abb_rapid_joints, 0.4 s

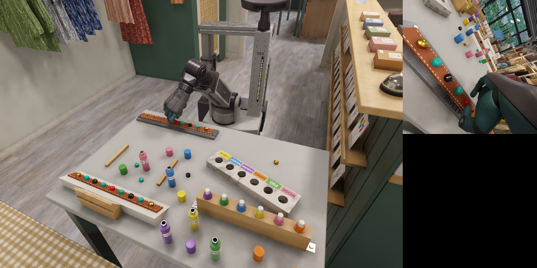R joints 4 133 17 -18 -94 -14, 517 -97 28, -4 -37 -93, 100 -10 0, 7, tips 18 29 104, 18 67 105, 7 35 84, -8 30 75, -18 30 67. Torso joints 240. Base. Camera 1221 309 581, -73 -29 -62, -34 94 -5
MoveAbsJ [4.3,132.9,17.0,-18.1,-94.0,-13.6], vmax, fine, tool0;
g_MoveTo 6.6;
Set_thumb [17.9,29.2,103.9];
Set_index [17.8,66.6,105.4];
Set_middle [6.8,35.0,84.3];
Set_ring [-8.4,30.2,75.3];
Set_little [-17.6,30.5,67.1];
Set_torso [240.4];
Set_base [0.0,0.0,0.0];

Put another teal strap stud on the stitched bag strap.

MoveAbsJ [4.4,132.4,79.1,-16.4,-94.1,-10.7], vmax, fine, tool0;
Set_thumb [17.3,29.3,103.9];
Set_index [17.7,66.6,105.4];
Set_middle [5.8,35.9,86.0];
Set_ring [-8.6,31.0,77.3];
Set_little [-17.7,31.9,70.2];
Set_base [0.0,0.1,0.0];
